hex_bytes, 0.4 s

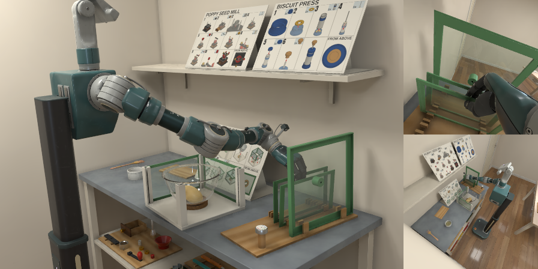R 353 539 1511, 40 92 -2, 45 -21 -87, 1, tips 15 37 124, 21 53 125, 4 53 125, -13 53 122, -28 55 109. Base. Camera 710, -1 23 97, 100 5 0

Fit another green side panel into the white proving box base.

8798466719148AB650FFF8008008008008008008008008008067FF7F2800800800800800800
